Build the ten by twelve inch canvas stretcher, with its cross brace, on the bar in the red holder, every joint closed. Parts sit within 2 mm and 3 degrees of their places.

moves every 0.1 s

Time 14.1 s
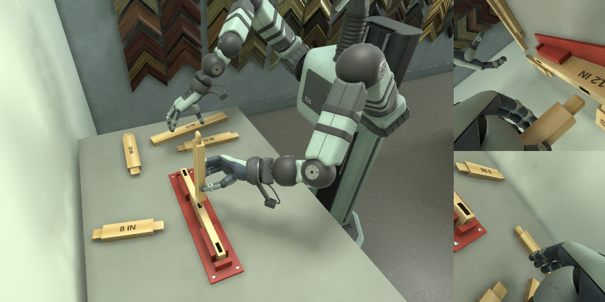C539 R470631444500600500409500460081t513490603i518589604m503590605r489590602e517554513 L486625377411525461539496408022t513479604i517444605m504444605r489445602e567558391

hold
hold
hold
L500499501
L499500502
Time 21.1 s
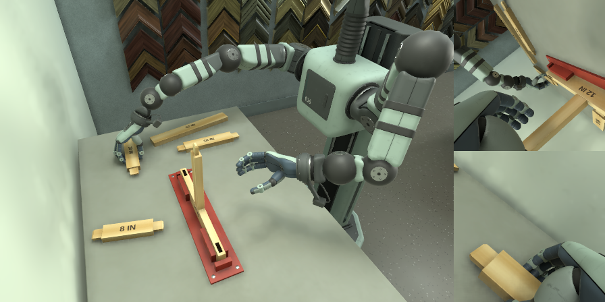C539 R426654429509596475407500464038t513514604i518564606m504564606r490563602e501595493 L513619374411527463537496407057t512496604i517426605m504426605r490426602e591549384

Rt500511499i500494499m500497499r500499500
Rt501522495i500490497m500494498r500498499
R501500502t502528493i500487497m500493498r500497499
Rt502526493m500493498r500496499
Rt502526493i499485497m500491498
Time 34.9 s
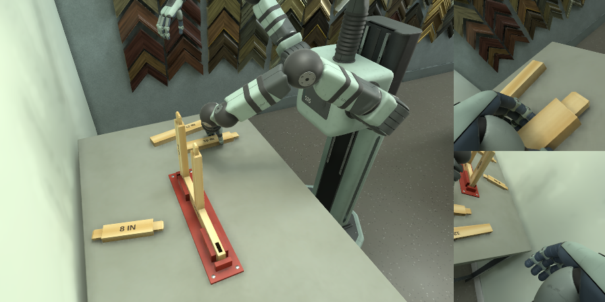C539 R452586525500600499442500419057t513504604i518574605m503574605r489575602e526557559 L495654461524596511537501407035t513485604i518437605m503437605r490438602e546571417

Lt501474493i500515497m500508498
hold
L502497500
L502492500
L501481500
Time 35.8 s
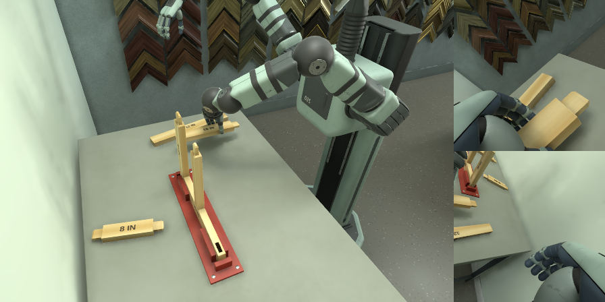C539 R452586525500600500442500419057t513504604i518574605m503574605r489575602e526557559 L495641460519598510537502407034t513485604i518438605m503438605r490438602e552562417

L512471483500501516500
L517473472500501518500
L521477464500501519500
L523480459500501519500
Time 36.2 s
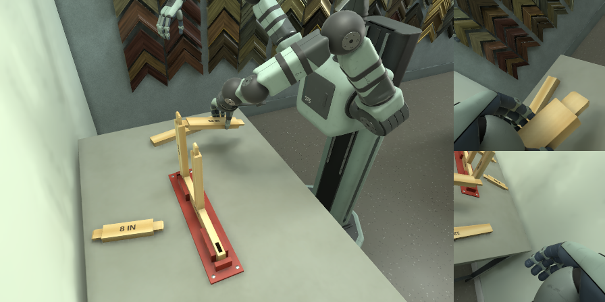C539 R452586525500600499442500419057t513504604i518574605m503574605r489575602e526557559 L500630450493599510534511407034t513485604i518438605m503438605r490438602e566548416

L525482456499501518500
L525483453498501518500
L524485451498500518500
L521487448497500517500
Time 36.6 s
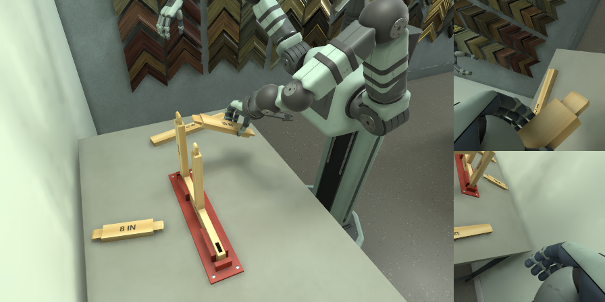C539 R452586525500600499442500419057t513504604i518574605m503574605r489575602e525557559 L509623430467594508530518406034t513485604i518438605m503438605r490438602e582541408

L518489446495499517500
L512492445494499517500
L507495445494499517500
L502497444493498517500
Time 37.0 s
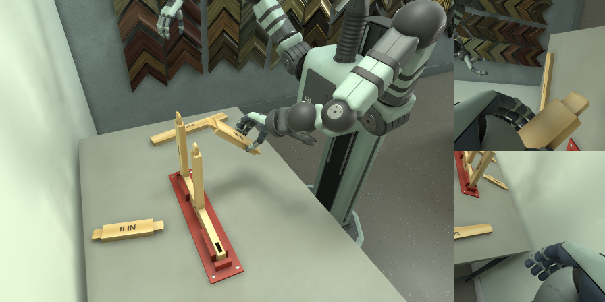C539 R452586525500600499442500419057t513504604i518574605m503574605r489575602e525557559 L514619407444583501526519405034t513485604i518438605m503438605r490438602e593541398

L499499444492497517500
L495500444492497517500
L492502445491497516500
L489504446490496515500
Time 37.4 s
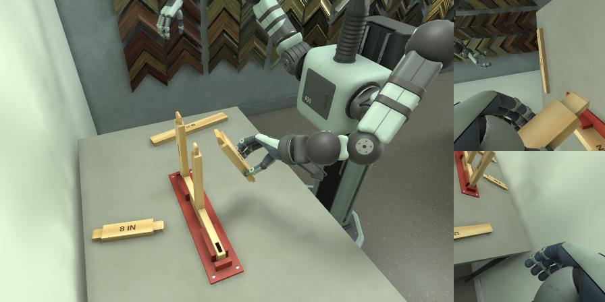C539 R452586525500600499442500419057t513504604i518574605m503574605r489575602e525557559 L511618383426566489526514404034t513485604i518438605m503438605r490438602e596547386

L487505447490495515500
L487506447490495514500
L487507448489494514500
L487508453488494514500
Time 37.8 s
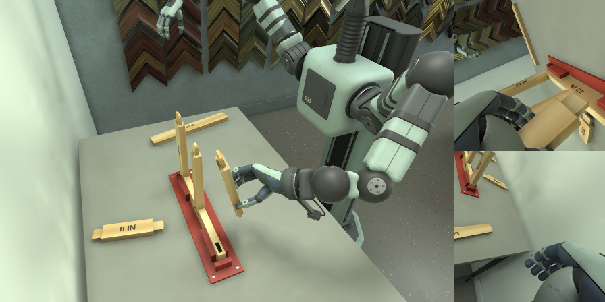C539 R452586525500600500442500419057t513504604i518574605m503574605r489575602e525557559 L505620360415546475531505405034t513485604i518438605m503438605r490438602e594557374

L487510460488494513500
L489512473490495511500
L492513487492496509500t500474492i499515496
L496509496495497505500
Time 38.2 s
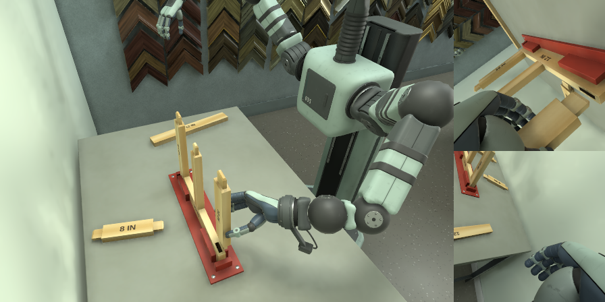C539 R452586525500600500442500419057t513504604i518574605m503574605r489575602e526557559 L500624347411529464537498407034t513485604i518438605m503438605r490438602e591567368

L499503500
hold
hold
hold
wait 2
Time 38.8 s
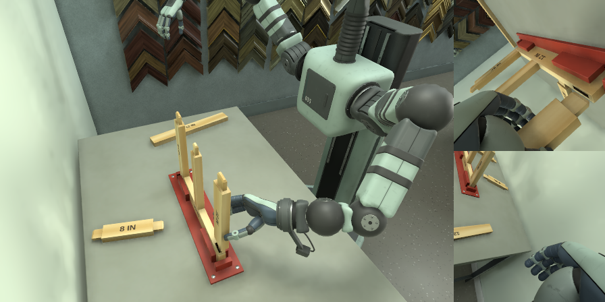C539 R452586525500600500442500419057t513504604i518574605m503574605r489575602e526557559 L499626346411526461539496408034t513485604i517438605m503438605r490438602e590567367

L500499502500500501500
hold
hold
hold
L500499502500501500500
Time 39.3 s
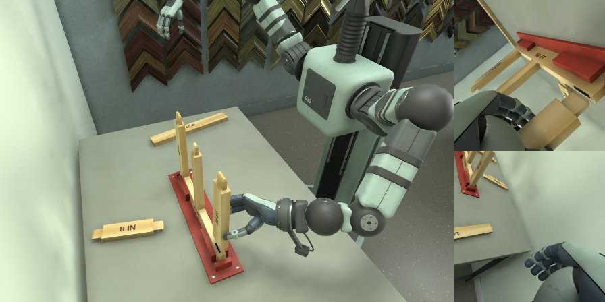C539 R452586525500600500442500419057t513504604i518574605m503574605r489575602e526557559 L499626346411525461539496408034t513485604i517438605m503438605r490438602e590568367

L499499503500501499500
L497500504500501499500
L498500504500501499500
L499501502
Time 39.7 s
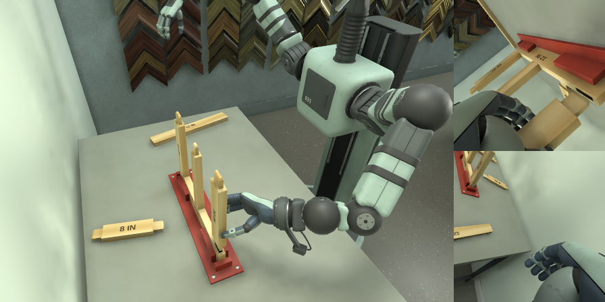C539 R452586525500600500442500419057t513504604i518574605m503574605r489575602e526557559 L497626348411526463537496407034t513485604i517438605m503438605r490438602e589568368

L501502501
L501504500t499474493
L501505500
L501505501
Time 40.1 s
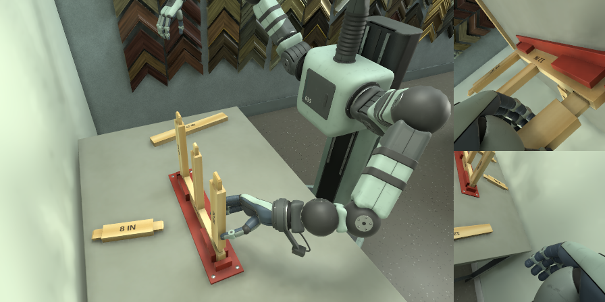C539 R452586525500600500442500419057t513504604i518574605m503574605r489575602e526557559 L497628348411526463537496407034t512485604i517438605m503438605r490438602e589569367

L501505501
L502506500
L501505500
L501505500
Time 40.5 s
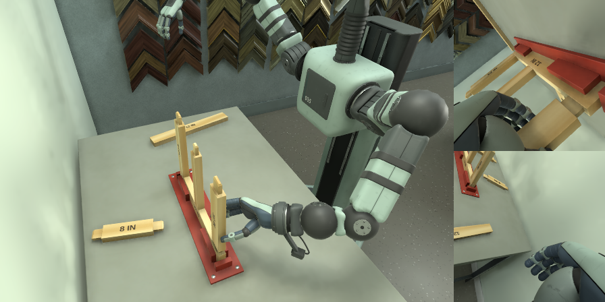C539 R452586525500600500442500419057t513504604i518574605m503574605r489575602e526557559 L497630348411526463537496407034t512485604i517438605m503438605r490438602e588570366

L501505500
L501505500
L501505500
L501505501
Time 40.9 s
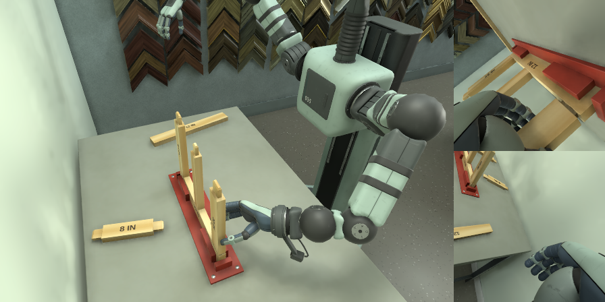C539 R452586525500600500442500419057t513504604i518574605m503574605r489575602e526557559 L497633348411526463537496407034t512485604i517438605m503438605r490438602e587572366

L501505501
hold
hold
hold
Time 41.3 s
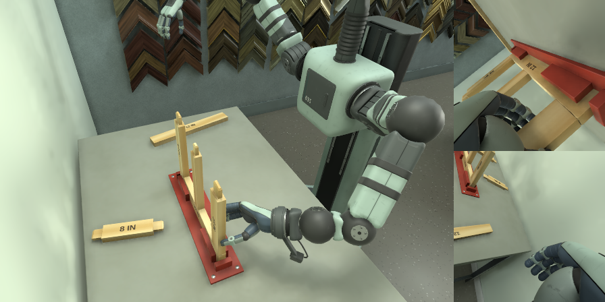C539 R452586525500600500442500419057t513504604i518574605m503574605r489575602e525557559 L497634348411526463537496407034t511485604i517438605m503438605r489438602e587573365

R501504490500496499500t500501500i500499500r501499500 Lt501479495i500511498m501506499r501503499
R503508479500490498500 L502501500t500492499i500504500m500502500r500501500
R504513467500486497500 Lt500501500i500499500m500499500r500499500
R505517460500483496500 L503501500
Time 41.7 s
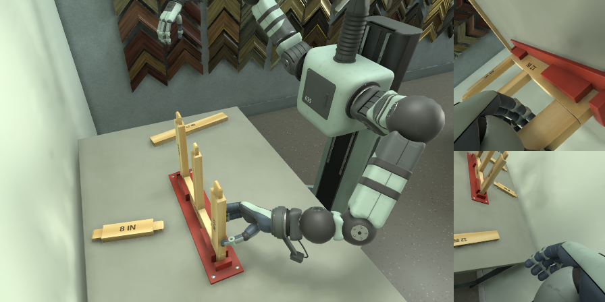C539 R453588519502600500450501414056t513505604i518574605m503574605r490574602e523557556 L497634348411526463537496407036t511486604i517437605m503437605r490438602e587573365

R505520457500482496500 L508499502i500499500m500499500r500499500
R505523459499482496500 L515496506t501500500m500499500r500499500
R506525461499482496500 L524492510t500502500i500498500m500497500r500497500
R506528464499482497500 L530488514501500500500t501506500i500494500m500494500r500494500
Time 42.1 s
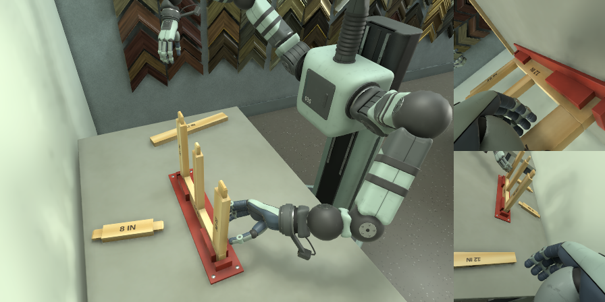C539 R455599499509600502477504403056t513505604i518574605m503574605r490574602e516560549 L503633350411526463537496407039t511487604i517436605m503435605r490436602e590569366

R505531466500482497500e478515477 L531485516503498498500t501508500i500491500m500491500r500491500
R504533467500483496500 L529483518506496496500t501507500i500491500m500492500r500491500
R503536468499483496500 L524481520508493494500i501495500
R504537470499482496500 L521481521510492492500
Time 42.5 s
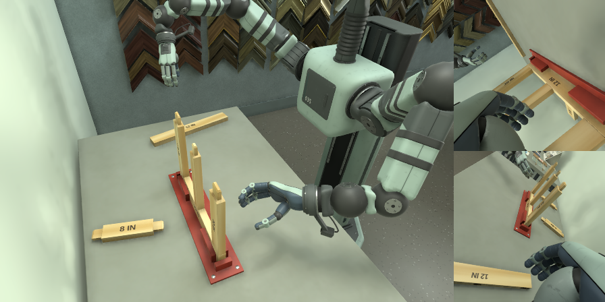C539 R457611486514599505500505400056t513505604i518574605m503574605r490574602e508566539 L514627356414532461541500409055t512495604i517427606m503427605r489427602e598557373

R504537473500482496500 L517481520511491492500e507470532
R503538474500482496500 L514484517511491492500e497474534
R503540476499482496500 L510490512511491492500e487480532
R502542480499482497500 L505496508510491492500e482486527
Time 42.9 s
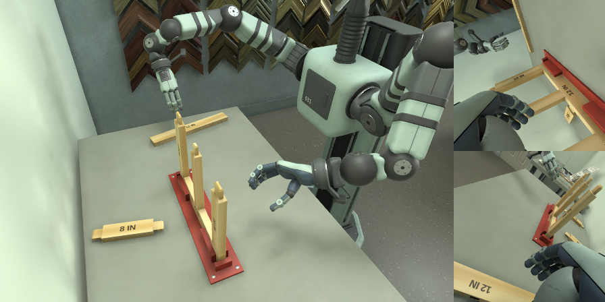C539 R459630473519598509531503405056t513505604i518574605m503574605r490574602e501574525 L522621364426550456555509417057t512496604i518426606m503426605r489425602e598546387

R502539488500483497500 L501500504508493494500e483493519
R502534495500483496500 L500501502506495496500e485498511
R501525499500486497500
R501516500500490498500
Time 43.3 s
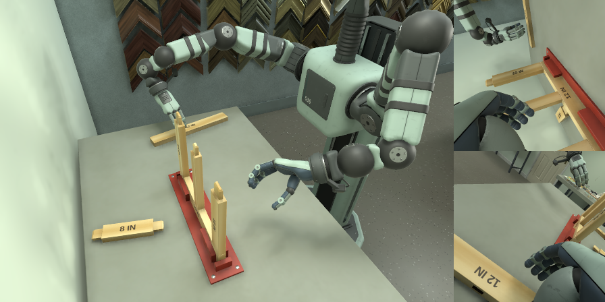C539 R459645470521597514553501415056t513505604i518574605m503574605r490574602e498585513 L522621365433559455562513423057t512496604i518426606m503426605r489425602e593543393

R502507501
hold
hold
hold
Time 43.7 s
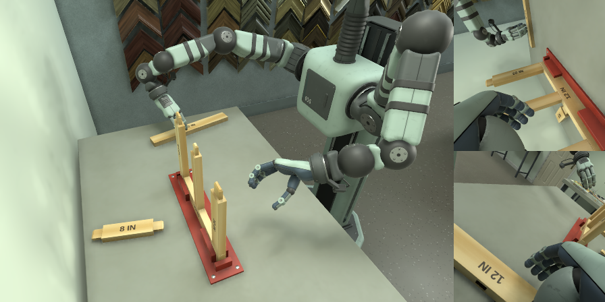C539 R459647470522596515556500417056t513505604i518574605m503574605r490574602e497587511 L522621365433559455562513423057t512496604i518426606m503426605r489425602e593543393

hold
hold
R500500502
hold
R501500502
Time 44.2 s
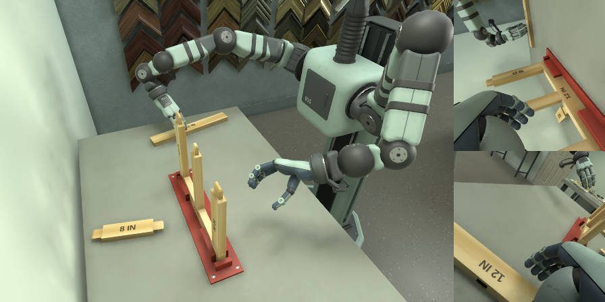C539 R459647470522596515556500417056t513505604i518574605m503574605r490574602e497587511 L522622365433559455562513423057t512496604i518426606m503426605r489425602e593543393

hold
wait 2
R502499500
R504500498499499500500
R505500497499498501500
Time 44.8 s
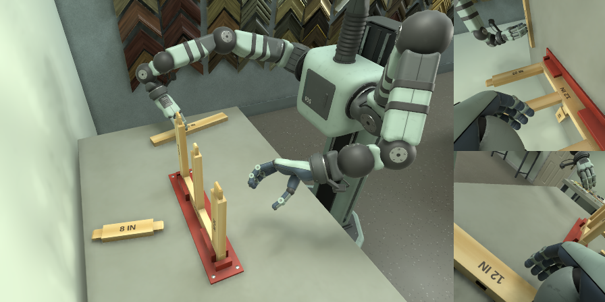C539 R460647469522597514557500418056t513505604i518574605m503574605r490574602e497587512 L522622365433559455562513423057t512496604i518426606m503426605r489425602e593543393

R504501497
R503503498
R502506500
R501506501t500502500i500499500m501499500r500499500
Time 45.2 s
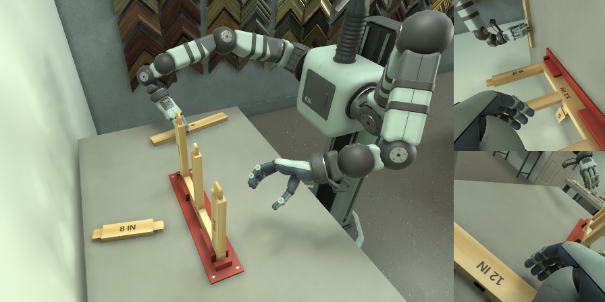C539 R460649469521597515557500418056t513505604i518574605m503574605r490574602e497587512 L522622365433559455562513423057t512496604i518426606m503426605r489425602e593543393

R501505501t500506500i500495500m501495500r500495500
R501505501
R501505501t500506500i500495500m500495500r500495500
R501505501t500505500i500495500m500495500r500495500
